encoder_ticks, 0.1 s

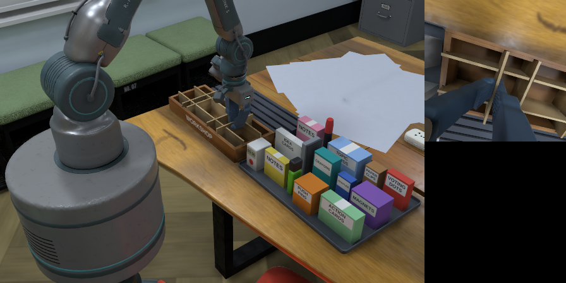R joints 19 35 126 3 18 -1, 438 -139 807, 2 1 -100, 36 93 1, 3. Torso joints 162. Base. Camera -513 -756 1556, 66 48 -58, 57 -82 -3
2268,2447,3480,2077,2255,2039,3,162,0,0,2048

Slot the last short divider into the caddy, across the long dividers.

2268,2455,3481,2079,2247,2038,0,162,0,0,2048
